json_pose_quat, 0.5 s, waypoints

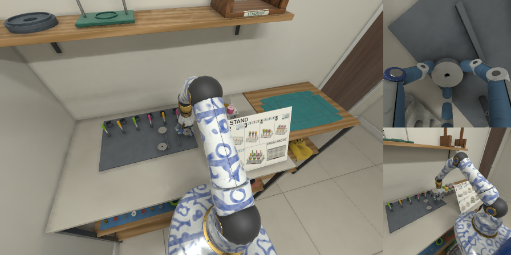R 583 26 32, 0 0 -100, 85 52 0, 48, tips 0 -32 146, 28 16 146, -27 16 147. Base. Head -14 50. Camera 15 133 764, 62 -15 -77, -23 -97 0
{"arm": {"position": [0.583, 0.026, 0.032], "rotation": [0.002, -0.488, -0.873, 0.001], "gripper": 0.048, "thumb": [0.000, -0.032, 0.146], "index": [0.028, 0.016, 0.146], "middle": [-0.027, 0.016, 0.147]}, "base": [0.000, 0.000, 0.000], "head": [-0.237, 0.878]}

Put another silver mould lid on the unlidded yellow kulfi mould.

{"arm": {"position": [0.604, -0.033, 0.105], "rotation": [0.002, -0.485, -0.875, 0.001], "gripper": 0.033, "thumb": [0.000, -0.022, 0.144], "index": [0.017, 0.010, 0.143], "middle": [-0.016, 0.009, 0.143]}}
